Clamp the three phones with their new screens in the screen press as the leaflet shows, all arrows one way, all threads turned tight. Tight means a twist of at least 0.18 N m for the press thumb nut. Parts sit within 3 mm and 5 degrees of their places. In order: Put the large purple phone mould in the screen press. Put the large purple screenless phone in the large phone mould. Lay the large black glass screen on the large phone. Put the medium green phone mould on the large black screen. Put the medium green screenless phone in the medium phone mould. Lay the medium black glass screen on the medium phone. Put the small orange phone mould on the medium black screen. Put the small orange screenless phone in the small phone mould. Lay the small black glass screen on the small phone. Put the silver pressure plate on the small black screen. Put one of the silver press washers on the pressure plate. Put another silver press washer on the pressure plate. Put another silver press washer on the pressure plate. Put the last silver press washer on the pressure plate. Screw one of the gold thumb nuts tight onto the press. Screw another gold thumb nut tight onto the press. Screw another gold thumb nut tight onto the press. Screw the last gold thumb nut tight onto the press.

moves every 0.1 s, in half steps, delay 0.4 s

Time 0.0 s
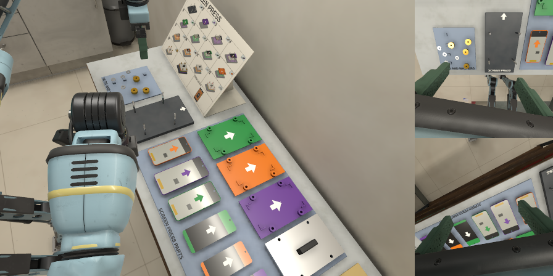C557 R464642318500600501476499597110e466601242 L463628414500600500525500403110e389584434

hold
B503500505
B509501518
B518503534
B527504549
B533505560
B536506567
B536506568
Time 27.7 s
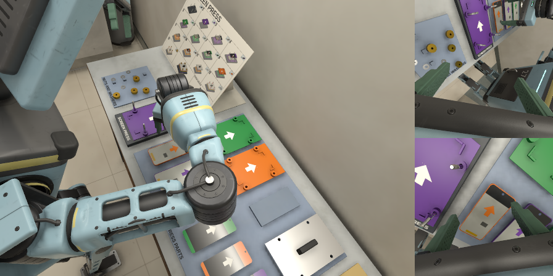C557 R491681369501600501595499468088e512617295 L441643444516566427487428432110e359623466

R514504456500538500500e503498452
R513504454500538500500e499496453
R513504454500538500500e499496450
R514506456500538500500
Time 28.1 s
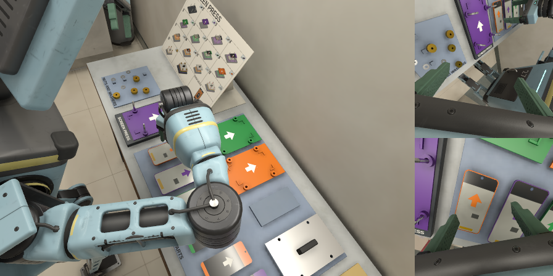C557 R493682359501600501582500443088e514618285 L441643444516566427487428432110e359623466

R513504457500536500500
R512504460500532500500
R510502469500524500500
R507502481500516500500
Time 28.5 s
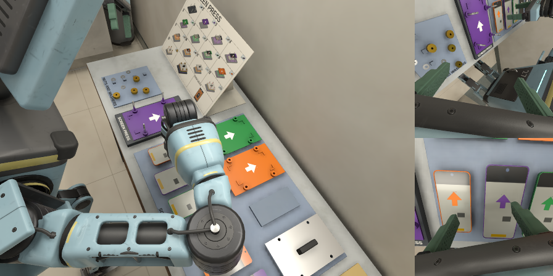C557 R496683349501600501563500422088e513618275 L441643444516566427487428432110e359622466

R502500490500508500500
R500500497
hold
hold
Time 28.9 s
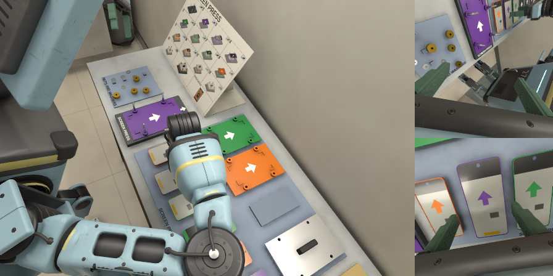C557 R498683342501600501547501412088e513619267 L441643444516566427487428432110e359622466

hold
hold
R501500502
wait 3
R498508501
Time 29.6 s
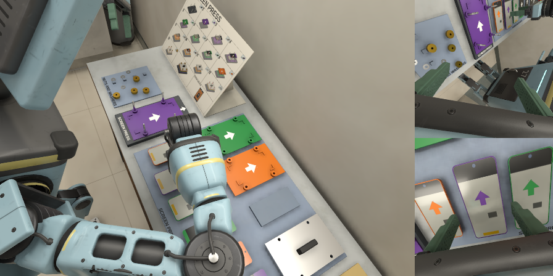C557 R498683342501600501546500411088e513619267 L441643444515566427487428432110e359622466

R498518501
R499530498
R499538498498500501500
R499536498
R500528500
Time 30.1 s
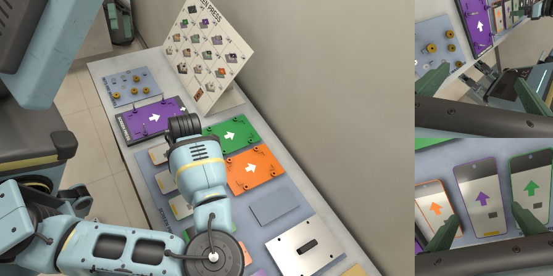C557 R498684342501600501546500411088e513619267 L441643444516566427487428432110e359622466

R500518500
R500510500
hold
hold
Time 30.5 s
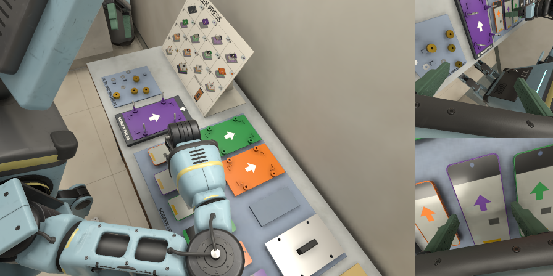C557 R498691342500600500546500411088e513622268 L441643444515566427487428432110e359622466

R500500500500500500497
hold
R500500500501500502497
R500500500500500500497
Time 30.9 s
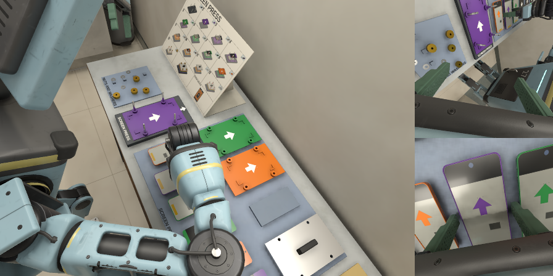C557 R498694342500600500546500411088e513624268 L441643444515566427487428432110e359622466

R500500500500500500497
R500500500500500500497
R500500500500500500497
R500500500500500500497
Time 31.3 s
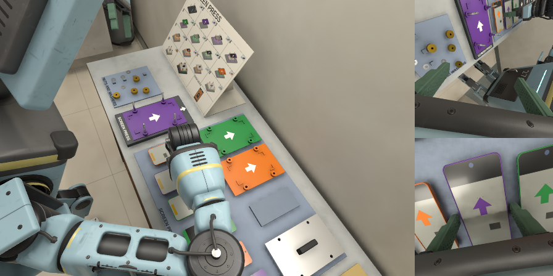C557 R498694342500600501546501411082e513624268 L441643444515566427487428432110e359622466

R500500500500500500497
R500500500500500500497
hold
R500500500500500500497
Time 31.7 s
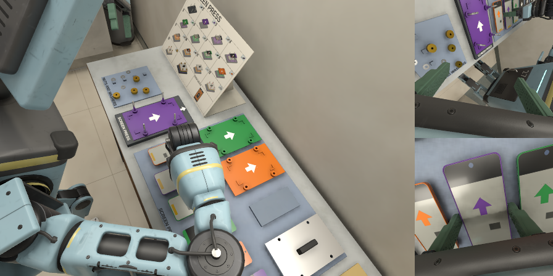C557 R498694342500600501546500411076e513624268 L441643444515566427487428432110e359622466

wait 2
R498490504
R495480510e501484507
R489464523e501472523
R479452540
R471450560
R463460576
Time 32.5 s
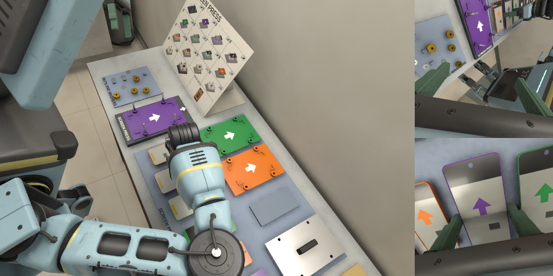C557 R498692343500600501546501411076e513622269 L441643444515566427487428432110e359623466

R456466586
R452468593
R451468596e479478604
R453468595e472476599
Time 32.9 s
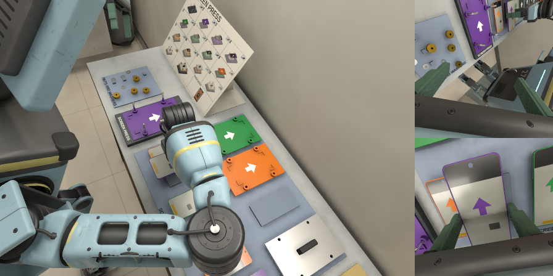C557 R493683353500600501546500411076e514618277 L441643444515566427487428432110e359623466

R453468595
R455474591
R459484581
R466494564
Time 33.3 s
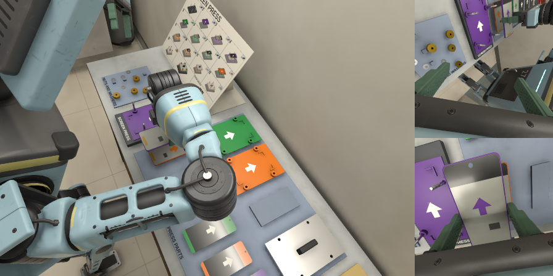C557 R482675375500600500546500411076e509612304 L441643444515566427487428432110e359622466

R476512545
R485526532
R493542517
R498550504
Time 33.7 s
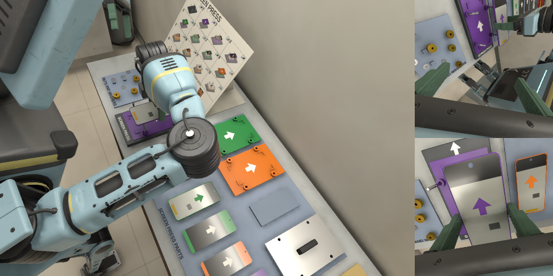C557 R473672393500600500546500411076e502612321 L441643444515566427487428432110e359622466

R500552500
R500548500
R500538500
R500522500
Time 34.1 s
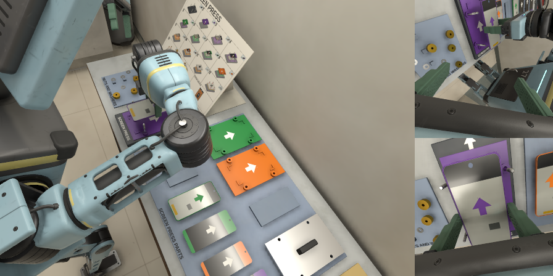C557 R471680397500600500546500411076e500616326 L441643444515566427487428432110e359622466

R500510500
hold
hold
hold
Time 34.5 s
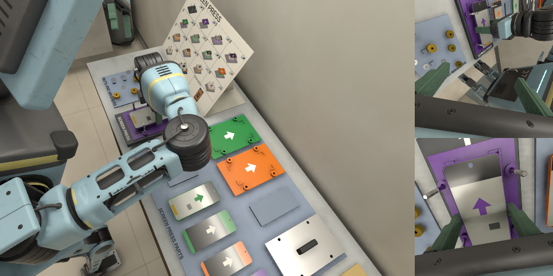C557 R471688397500600501546500411076e500621327 L441643444515566427487428432110e359622466

R500500500
R500502500
R500506500
R502510499
R502510499
R500508500
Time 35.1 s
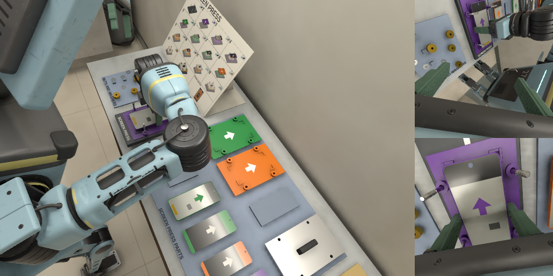C557 R471689397500600501546501411076e500621327 L441643444516566427487428432110e359622466

R500504500
R500502500
hold
hold
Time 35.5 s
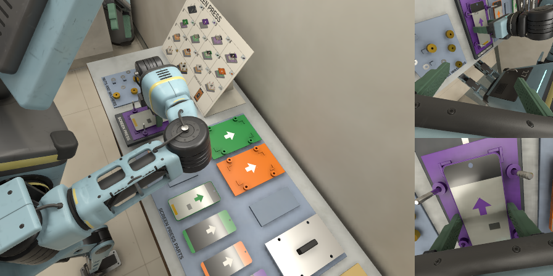C557 R471691397500600501546501411076e500622327 L441643444515566427487428432110e359622466

hold
R500500500500500500512
hold
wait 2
R500494500
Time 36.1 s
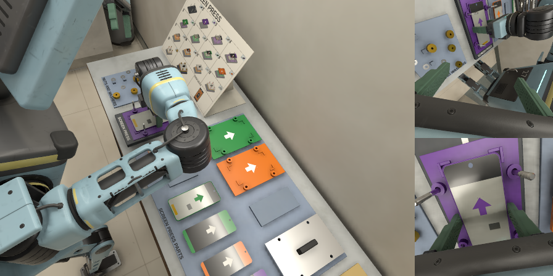C557 R471692397500600501546501411078e500623327 L441643444515566427487428432110e359622466

R500484500
R500466497
R505448490e502466490
R511444477500500500496e510462475
R521452460e521472460
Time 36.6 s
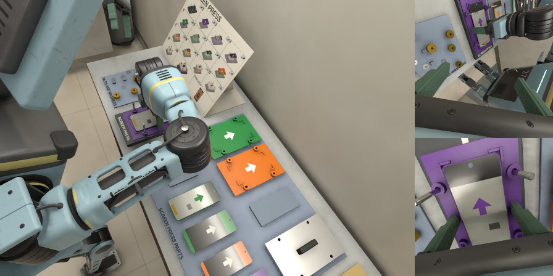C557 R471691397500600501546501411088e500622327 L441643444515566427487428432110e359622466

R531468441e528480441
R542486423e535486421
R548498410
R551502404
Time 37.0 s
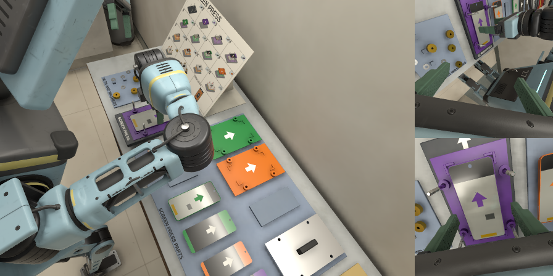C557 R473681394500600501546501411084e502615321 L441643444515566427487428432110e359622466

R552504401
R553506400
R552506401
R552504401e504504390
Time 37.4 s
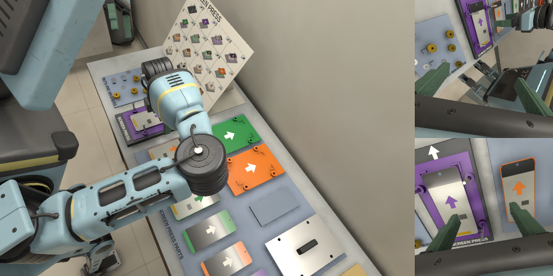C557 R480678379500600501546501411084e508613308 L441643444515566427488428432110e359623466

R553504400e496506389
R554504401e489512390
R552508401e481516391
R552504401
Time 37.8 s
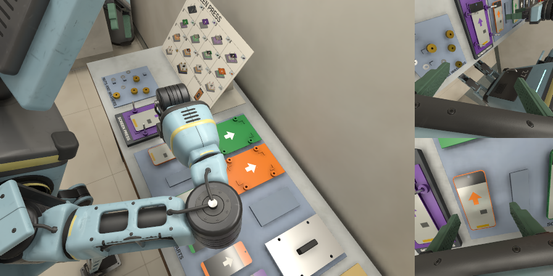C557 R493679355500600501546501411084e513616278 L441643444516566427487428432110e359623466

R552504401
R553504403
R553506403
R553506403
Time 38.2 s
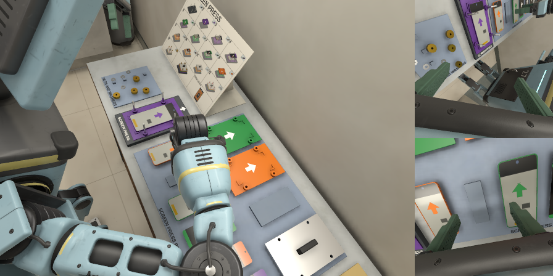C557 R504680334500600501546501411084e509619254 L441643444516566427487428432110e359622466

R554504401
R553504400
R552506401
R553506403
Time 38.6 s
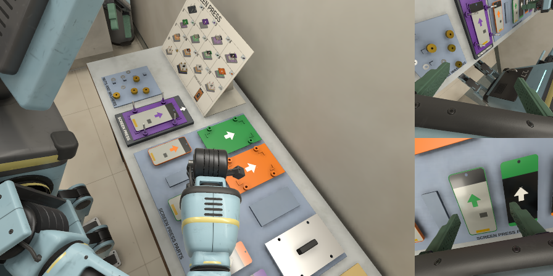C557 R514681315500600501546501411084e503623238 L441643444516566427487428432110e359622466

R553504403
R553504403500498500500
R553504403
R551504407
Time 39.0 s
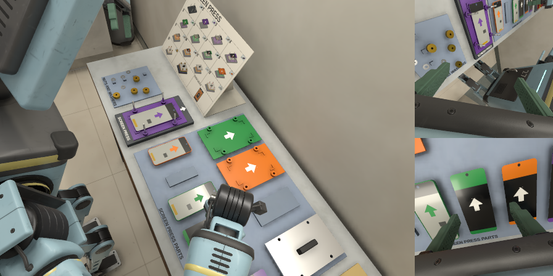C557 R525682293500600501546501411084e492628224 L441643444516566427487428432110e359622466

R543504422
R529504445
R516502470
R506500489
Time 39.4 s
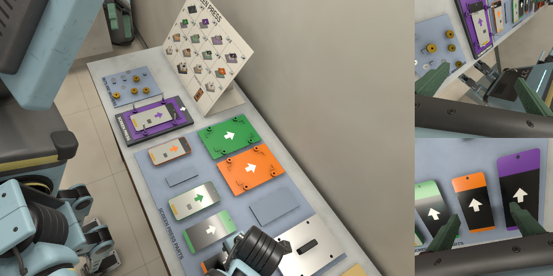C557 R538683269500600501547501412084e483631215 L441643444516566427487428432110e359622466

hold
hold
hold
R499508498
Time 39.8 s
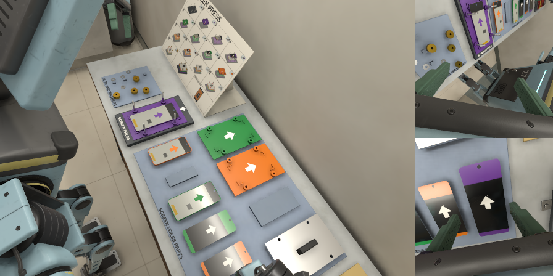C557 R543684259500600501547501412084e481631214 L441643444516566427487428432110e359622466

R497518497
R498532494
R498540494499502498500
R499538496
R499530498
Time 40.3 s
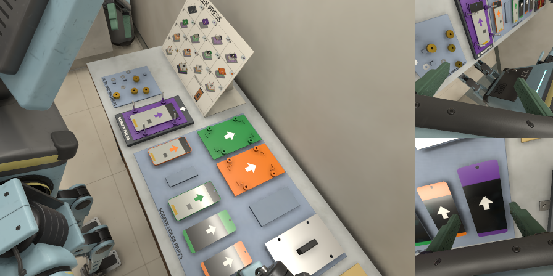C557 R543685259500600501547501412084e481631213 L441643444515566427487428432110e359622466

R500518500
R500510500
hold
hold
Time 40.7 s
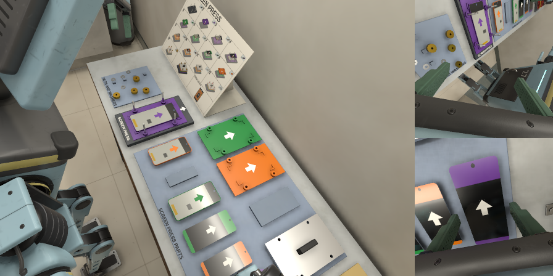C557 R543692258500600500546500411084e480631213 L441643444515566427487428432110e359622466

hold
R500500500500500500497
hold
R500500500500500500497
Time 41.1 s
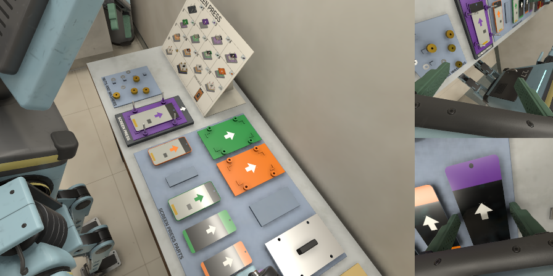C557 R543694258500600500546500411084e480631213 L441643444515566427487428432110e359622466

hold
R500500500500500500497
hold
R500500500500500500497
hold
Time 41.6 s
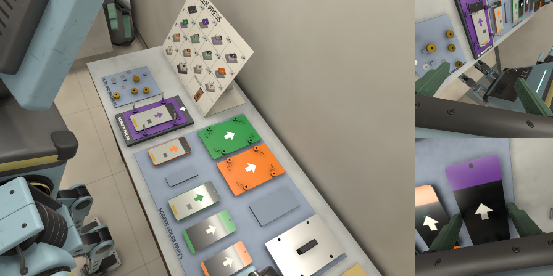C557 R543694258501600500546500411078e480631213 L441643444515566427487428432110e359622466

R500500500500500500497
hold
hold
R500500500500500500496
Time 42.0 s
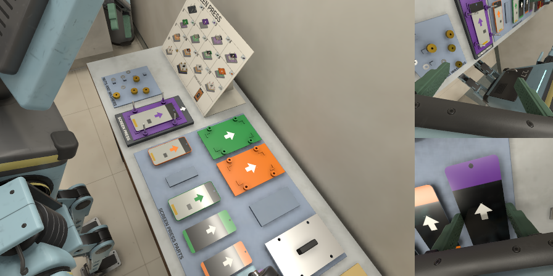C557 R543694258501600500546500411072e480631213 L441643444515566427487428432110e359622466

R500500500500500500509
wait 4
R497492503
R495480510
R487468525
R479462540
R469466559
R461474577
R453480589
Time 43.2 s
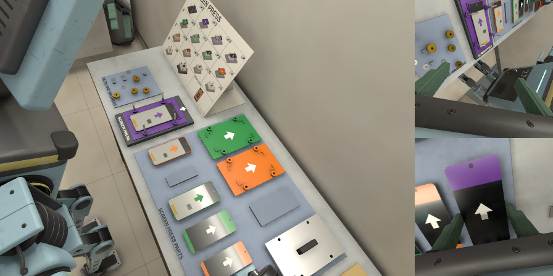C557 R542692259501600500546500411072e480631213 L441643444515566427487428432110e359622466

R450484595
R449488596
R449488596
R450488597e549486550
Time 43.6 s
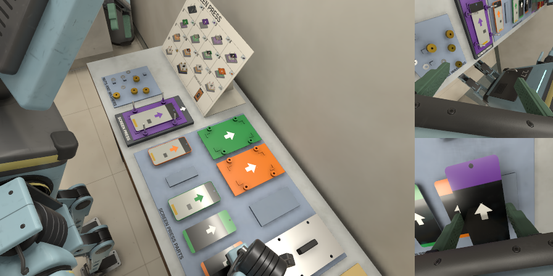C557 R535685273501600500546499411072e484630216 L441643444515566427487428432110e359622466

R450488597e552480559
R450486597
R449488596
R449486596
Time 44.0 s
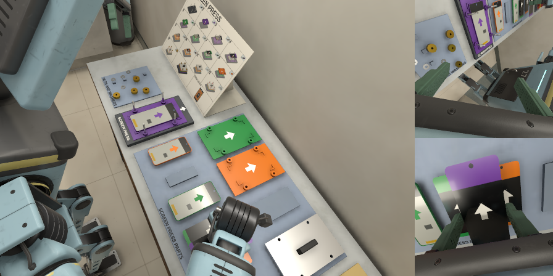C557 R524682294501600500546499411072e494629225 L441643444515566427487428432110e359622466

R450488595e544480586
R451488596e539478593
R450486597e535480600
R450486597e529480602
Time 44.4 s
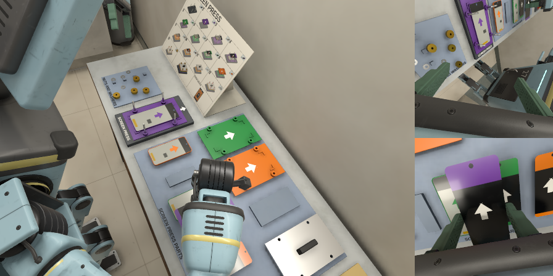C557 R515680313501600500546499411072e502626237 L441643444515566427488428432110e359622466

R450486597
R451488596
R450488597
R450488597
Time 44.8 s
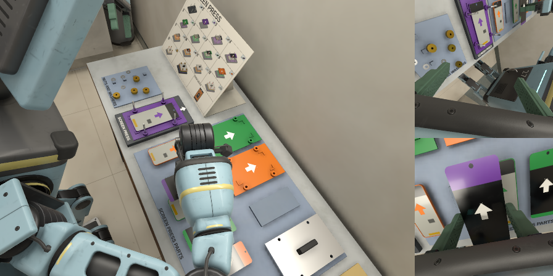C557 R504677333501600500546500411072e511622257 L441643444515566427487428432110e359622466

R449486596
R450486595e482486607
R451488596e474484603
R451488596e467488601
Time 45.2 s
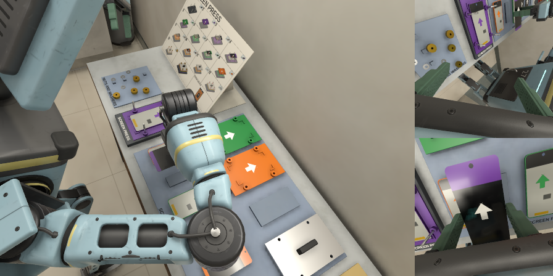C557 R492674357500600500546500411072e513618287 L441643444515566427487428432110e359623466

R452490593e463494594
R457498581e462496581
R465508566
R477522547
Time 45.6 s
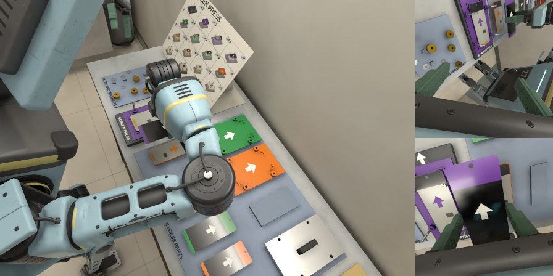C557 R482671375500600500546500411072e510616304 L441643444515566427487428432110e359622466

R487534530
R493544514
R498550504
R500552500
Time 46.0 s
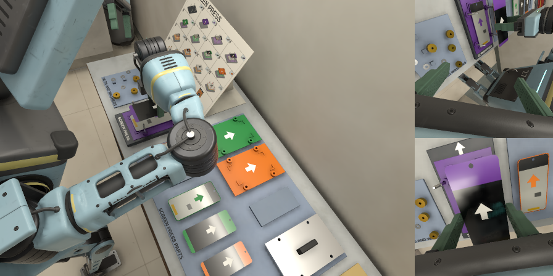C557 R473671393500600500546500411072e502615322 L441643444515566427487428432110e359622466

R500548500
R500538500
R500524500
hold
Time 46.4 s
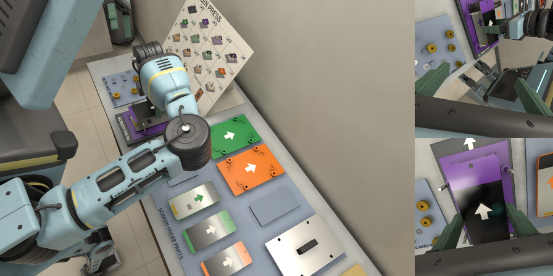C557 R471680397500600500546500411072e500620326 L441643444515566427487428432110e359622466

R500502500
hold
hold
R500502500
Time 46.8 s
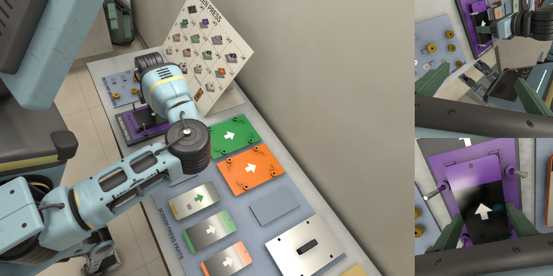C557 R471688397500600500546500411072e500624327 L441643444515566427487428432110e359622466

R499504498
R500506497
R502506499
R500506500
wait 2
